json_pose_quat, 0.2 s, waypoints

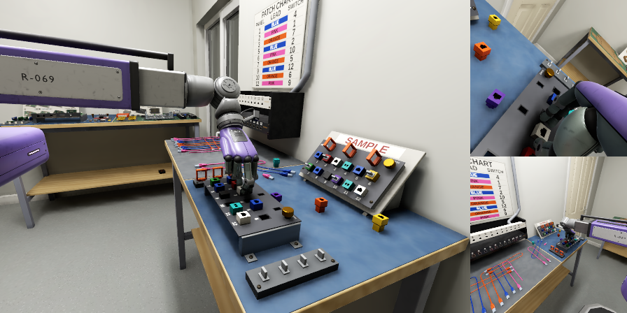R 625 -20 67, -3 3 -100, 16 -99 -4, 24, tips 15 28 122, 23 67 123, 7 67 123, -7 29 65, -17 31 56. Base. Camera 488 -483 285, 23 93 -29, 97 -24 2
{"arm": {"position": [0.625, -0.020, 0.067], "rotation": [0.018, -0.997, -0.080, 0.012], "gripper": 0.024, "thumb": [0.015, 0.028, 0.122], "index": [0.023, 0.067, 0.123], "middle": [0.007, 0.067, 0.123], "ring": [-0.007, 0.029, 0.065], "little": [-0.017, 0.031, 0.056]}, "base": [0.000, 0.000, 0.000]}

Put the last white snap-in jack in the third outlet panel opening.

{"arm": {"position": [0.625, -0.019, 0.077], "rotation": [0.004, -0.997, -0.073, -0.003], "gripper": 0.026, "thumb": [0.015, 0.026, 0.122], "index": [0.023, 0.066, 0.123], "middle": [0.007, 0.068, 0.123], "ring": [-0.008, 0.029, 0.068], "little": [-0.017, 0.031, 0.061]}}
